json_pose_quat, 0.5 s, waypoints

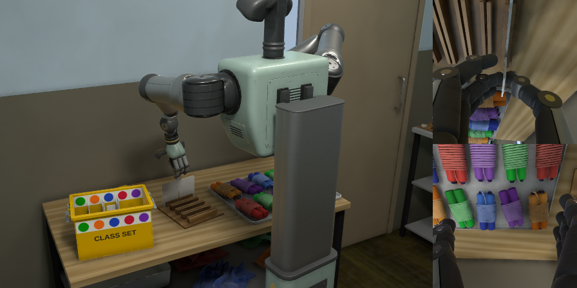R 461 -332 276, 0 0 -100, 0 100 0, 126, tips 0 -75 145, 23 74 147, 0 74 147, -23 74 147. L 632 15 159, 2 -15 -99, 100 5 1, 0, tips 0 8 145, 23 -18 146, 0 -7 144, -23 -18 146. Base. Camera -979 905 963, 78 -53 -35, -56 -83 -1
{"right": {"position": [0.461, -0.332, 0.276], "rotation": [0.001, 0.000, -1.000, -0.001], "gripper": 0.126, "thumb": [0.000, -0.075, 0.145], "index": [0.023, 0.074, 0.147], "middle": [0.000, 0.074, 0.147], "ring": [-0.023, 0.074, 0.147]}, "left": {"position": [0.632, 0.015, 0.159], "rotation": [0.057, 0.688, 0.722, -0.049], "gripper": 0.000, "thumb": [0.000, 0.008, 0.145], "index": [0.023, -0.018, 0.146], "middle": [0.000, -0.007, 0.144], "ring": [-0.023, -0.018, 0.146]}, "base": [0.000, 0.000, 0.000]}

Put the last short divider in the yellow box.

{"right": {"rotation": [0.001, 0.000, -1.000, 0.000]}, "left": {"position": [0.631, 0.015, 0.193], "thumb": [0.000, -0.005, 0.140], "middle": [0.000, 0.009, 0.135], "ring": [-0.023, -0.017, 0.146]}}
